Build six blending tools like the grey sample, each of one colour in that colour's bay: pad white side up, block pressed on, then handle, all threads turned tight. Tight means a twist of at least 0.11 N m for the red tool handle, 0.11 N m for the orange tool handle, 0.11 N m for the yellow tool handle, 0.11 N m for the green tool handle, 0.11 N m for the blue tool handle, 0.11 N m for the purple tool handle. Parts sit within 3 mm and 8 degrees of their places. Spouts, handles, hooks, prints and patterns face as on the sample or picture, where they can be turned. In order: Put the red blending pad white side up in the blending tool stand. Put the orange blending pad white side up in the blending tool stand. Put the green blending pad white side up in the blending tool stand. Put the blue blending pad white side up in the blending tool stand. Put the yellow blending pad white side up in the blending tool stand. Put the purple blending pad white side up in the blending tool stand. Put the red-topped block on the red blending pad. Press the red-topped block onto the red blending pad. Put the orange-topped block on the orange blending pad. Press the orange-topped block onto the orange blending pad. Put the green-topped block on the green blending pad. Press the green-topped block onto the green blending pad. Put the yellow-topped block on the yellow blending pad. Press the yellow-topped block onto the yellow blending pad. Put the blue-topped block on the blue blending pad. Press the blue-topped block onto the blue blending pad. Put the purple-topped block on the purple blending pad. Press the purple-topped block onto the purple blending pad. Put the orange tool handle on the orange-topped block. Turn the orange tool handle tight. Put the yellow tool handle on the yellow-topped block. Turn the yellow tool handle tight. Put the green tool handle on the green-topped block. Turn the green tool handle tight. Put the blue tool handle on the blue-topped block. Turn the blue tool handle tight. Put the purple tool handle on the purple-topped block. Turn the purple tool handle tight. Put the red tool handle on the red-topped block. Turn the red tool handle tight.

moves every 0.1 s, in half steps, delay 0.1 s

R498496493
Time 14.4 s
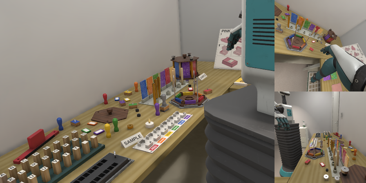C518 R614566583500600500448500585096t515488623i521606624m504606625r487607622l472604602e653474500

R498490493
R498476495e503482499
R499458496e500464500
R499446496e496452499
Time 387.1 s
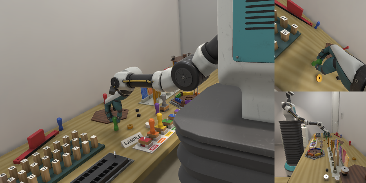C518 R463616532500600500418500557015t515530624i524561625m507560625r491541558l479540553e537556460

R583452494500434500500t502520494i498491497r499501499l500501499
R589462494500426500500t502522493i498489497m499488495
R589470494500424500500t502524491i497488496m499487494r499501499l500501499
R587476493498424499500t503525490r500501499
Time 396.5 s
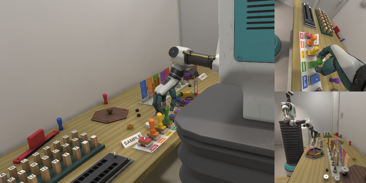C518 R519612529500600500406500467029t515525625i523569625m507569625r490540566l479539560e587557475

R499496497500504500500t500506500i500495500m500495500
R499496497500504500500t500504500i500495500m500495500
R501498498500510500500i500495500m500495500
R501500498500536500500t500498500i500495500m499500500
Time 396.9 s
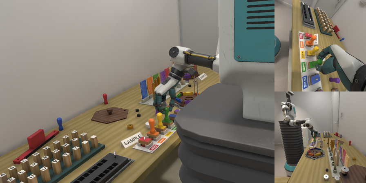C518 R519612529500600500404500471018t515530625i524563626m507564626r490540566l479539560e588558475

R501502498500562500500t501502500i500499500m499499500
R503504497500578500500t502512497i499496499m499495498r500500499l500500499
R501502498500582500500t503522493i499493497m500490496r500500497l501500497
R499502497500582500500t503526490i498489495m500487494
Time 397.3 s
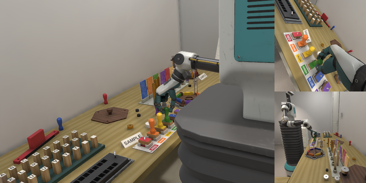C518 R519612529500600500402500521016t515532624i524561626m506563625r490540565l479539558e597562468

R499502497503580499500i498488495r500500497l501501497
R501502498503580499500i498488496m499487495r500500497l501500498
R501504498501582498500r500500497l500500498
R501504498500582500500r500500497l500500498
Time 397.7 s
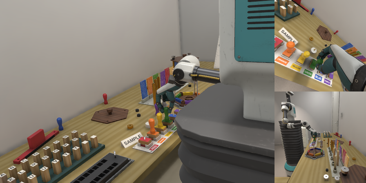C518 R519612529500600500429500571014t515533624i524561625m506563625r490540561l479540555e594569457

R501506498501582498500
R501506498501582498500m500486494r500501497l500501498
R501506498499582497500
R501508498499582497500
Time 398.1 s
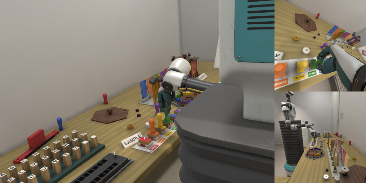C518 R519612529499600500480500598014t515533624i524561625m506563625r490541558l479541553e581575449

R501508498499582497500r500501498l500501498
R501506496499582497500
R501506496499582497500
R501506496499582497500r499502499
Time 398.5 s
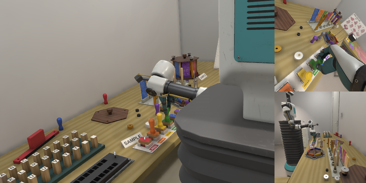C518 R518613529499600500537500593014t515532624i524561625m506563625r490541556l478542551e565574447

R501506496499582497500
R503506497499582497500
R504504495499582497500
R502504494499582497500
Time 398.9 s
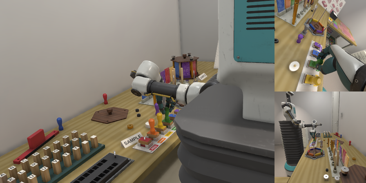C518 R518613529499600500582500557014t515532624i524560625m506563625r490543556l478542551e550567453

R502504494498582499500
R502504494498582499500
R502504494498580499500
R502504494498578499500
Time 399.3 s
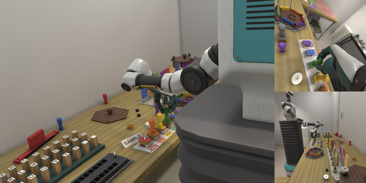C518 R518613529500600500600500503014t515532624i524560625m506563625r490543556l478542551e539554463

R502504494498556499500
hold
R503502492500506500500
hold
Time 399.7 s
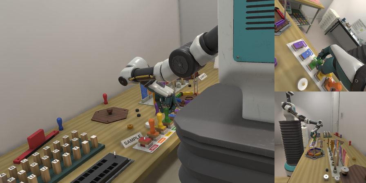C518 R519613529500600500598500478014t515532624i524560625m506563625r490543556l478542551e534546468

hold
R502500494498502499500t502521493i498490497m500489496
R502498494498498499500t500509498i499496499m500495499
R500498494498470499500t500499500i500501500m500501500
